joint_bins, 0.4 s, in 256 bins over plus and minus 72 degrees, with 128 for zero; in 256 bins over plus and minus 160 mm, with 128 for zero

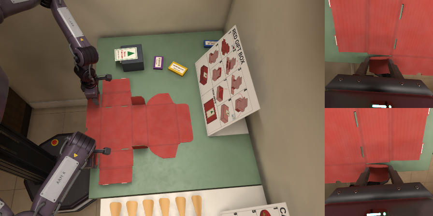R joints 62 39 -100 106 -66 -27 -28, 351 -121 30, 0 4 -100, -1 -100 -4, 53. L joints 62 51 -99 108 -63 -26 -38, 354 186 31, 0 -4 -100, -1 -100 4, 53. Torso joints 826. Base. Camera 625 -417 1055, 4 45 -89, 100 -9 0

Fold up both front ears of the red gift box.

132 122 133 132 117 130 141 100 132 123 132 134 117 129 141 100 128 128 128 128
